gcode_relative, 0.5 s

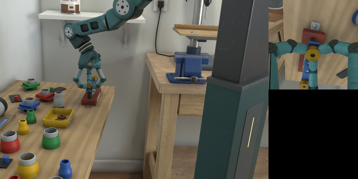R 470 116 71, 0 0 -100, 92 39 0, 24, tips 0 -21 136, 17 10 135, -17 10 136. Base. Camera -501 880 501, 65 -69 -33, -72 -70 6

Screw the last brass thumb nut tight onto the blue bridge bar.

G91 G1 X0.3 Y-0.5 Z0.2 A0.2 B0.0 C-63.4 S9.2
M100 (index) -0.9 0.0 -0.5
M100 (middle) 1.0 0.0 -0.5
